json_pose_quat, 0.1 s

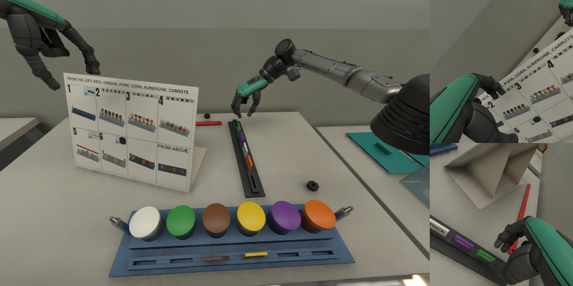R 628 -137 113, 0 0 -100, -3 100 0, 22, tips 15 28 124, 23 65 125, 6 65 125, -10 40 66, -21 39 59. L 479 270 308, 0 1 -100, -96 27 0, 70, tips 14 -4 124, 23 -89 125, 6 -89 125, -10 -40 66, -21 -39 60. Base. Head -2 34. Camera 161 -3 413, 72 -3 -69, -4 -100 1
{"right": {"position": [0.628, -0.137, 0.113], "rotation": [0.001, 0.017, -1.000, 0.000], "gripper": 0.022, "thumb": [0.015, 0.028, 0.124], "index": [0.023, 0.065, 0.125], "middle": [0.006, 0.065, 0.125], "ring": [-0.010, 0.040, 0.066], "little": [-0.021, 0.039, 0.059]}, "left": {"position": [0.479, 0.270, 0.308], "rotation": [0.002, -0.606, 0.796, 0.003], "gripper": 0.070, "thumb": [0.014, -0.004, 0.124], "index": [0.023, -0.089, 0.125], "middle": [0.006, -0.089, 0.125], "ring": [-0.010, -0.040, 0.066], "little": [-0.021, -0.039, 0.060]}, "base": [0.000, 0.000, 0.000], "head": [-0.040, 0.602]}

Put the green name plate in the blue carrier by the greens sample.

{"right": {"position": [0.628, -0.136, 0.113], "rotation": [-0.003, 0.018, -1.000, 0.001]}, "left": {"position": [0.478, 0.270, 0.309], "thumb": [0.015, -0.003, 0.124], "ring": [-0.010, -0.040, 0.065]}, "head": [-0.038, 0.600]}
